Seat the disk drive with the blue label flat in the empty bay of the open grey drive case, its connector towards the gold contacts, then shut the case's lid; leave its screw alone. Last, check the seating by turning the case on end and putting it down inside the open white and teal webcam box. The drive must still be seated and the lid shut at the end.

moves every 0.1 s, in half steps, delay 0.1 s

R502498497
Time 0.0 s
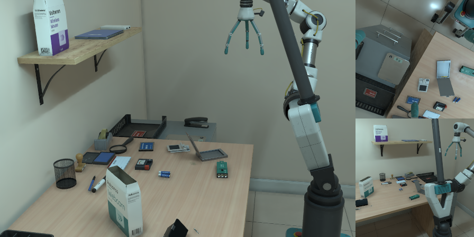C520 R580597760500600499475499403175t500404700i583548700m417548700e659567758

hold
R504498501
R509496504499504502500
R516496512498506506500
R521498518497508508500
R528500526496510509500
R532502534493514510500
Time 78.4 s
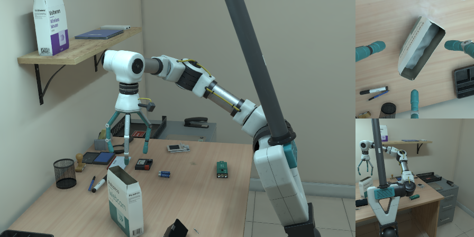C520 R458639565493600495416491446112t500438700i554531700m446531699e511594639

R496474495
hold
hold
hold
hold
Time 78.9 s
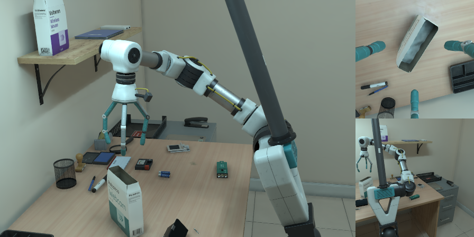C520 R457633564492600495416491446111t500438700i554531699m446531699e511592636

hold
hold
hold
hold
hold
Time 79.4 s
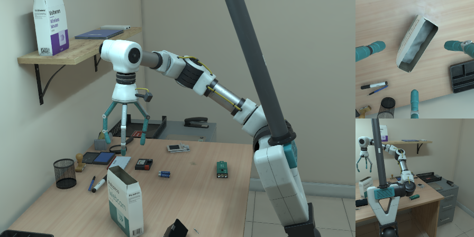C520 R457633564492600495416491446111t500438700i554531699m446531699e511592636

hold
hold
hold
hold
hold
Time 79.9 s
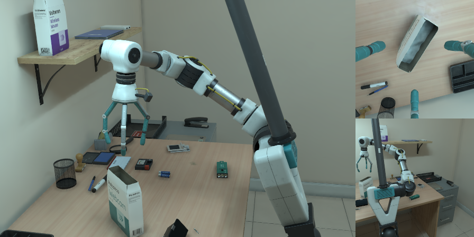C520 R457633564492600495416491446111t500438700i554531699m446531699e511592636

done
